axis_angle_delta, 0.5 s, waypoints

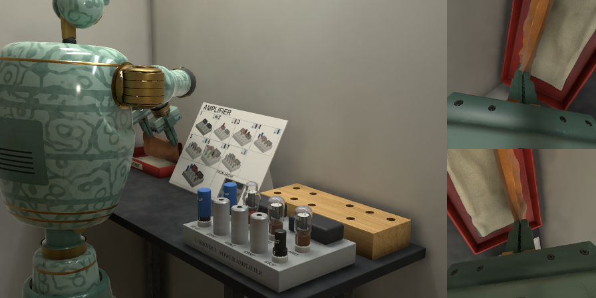R 626 16 108, 37 -16 -92, 84 -37 40, 2. L 701 177 109, 36 -18 -91, -84 37 -40, 2. Base. Camera -1261 -1157 624, 86 44 -24, 46 -89 0

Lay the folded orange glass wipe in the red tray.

right position: -2.8 1.2 -2.6; rotation: 0.28 0.95 -0.10 4.0; gripper: 0.4
left position: -2.8 1.3 -2.6; rotation: 0.45 0.89 0.08 3.8; gripper: 0.3
